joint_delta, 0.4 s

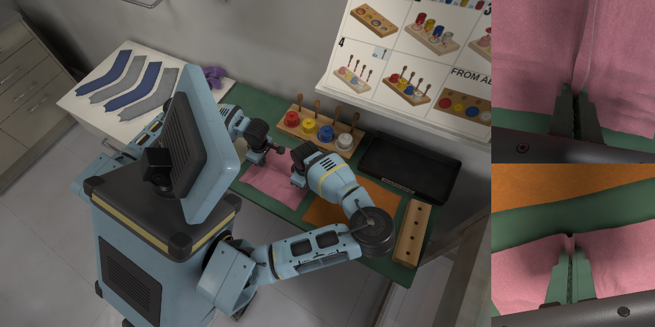R joints 145 50 -116 118 97 -76 156, 465 -238 813, 0 -1 -100, -100 4 0, 2. L joints 122 5 -88 90 88 -92 -7, 470 -53 813, 0 1 -100, -100 4 0, 4. Torso joints 289. Base. Camera 22 -441 1813, 35 38 -85, 54 -83 -15

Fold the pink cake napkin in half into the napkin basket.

R502501501501503496500498 L501498501500504496501499
